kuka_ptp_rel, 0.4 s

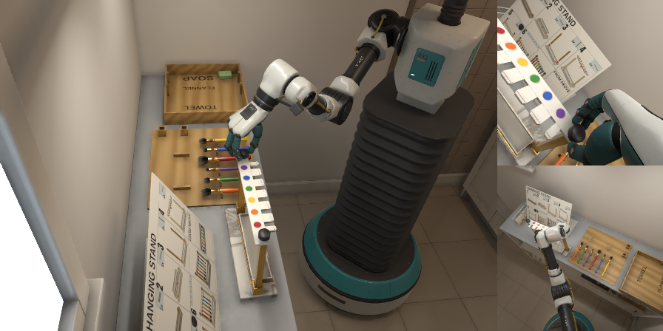R joints 61 -1 72 -14 -96 17, 662 -258 259, -1 0 -100, 93 -37 -1, 25, tips 15 27 124, 24 67 126, 6 67 125, -10 41 59, -22 39 54. Torso joints 345. Base. Camera 1378 243 1016, -61 -41 -68, -60 80 6

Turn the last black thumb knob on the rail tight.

PTP_REL {A1 4.52, A2 10.49, A3 -5.15, A4 38.24, A5 -3.19, A6 -39.99}
GRIP(26.0)
SET_thumb({thumb_x 0.2, thumb_y -1.3, thumb_z 0.2})
SET_ring({ring_x 0.0, ring_y -0.1, ring_z 2.0})
SET_little({little_x 0.7, little_y 0.0, little_z 1.9})
